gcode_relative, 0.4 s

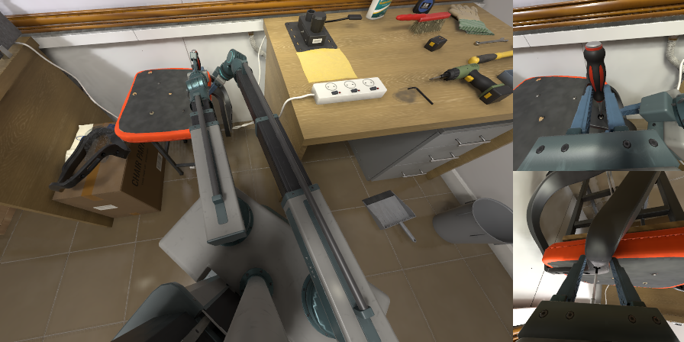R 507 692 592, -21 64 -74, -94 -35 -4, 47. L 493 724 691, 62 71 -32, 75 -66 0, 20. Camera 12 39 1211, 36 27 -89, 59 -81 0

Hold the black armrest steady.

T1 G91 G1 X0.1 Y0.0 Z0.0 A0.0 B0.0 C0.0 S37.9
T2 G91 G1 X0.7 Y0.7 Z-2.4 A-0.5 B0.5 C0.0 S0.0
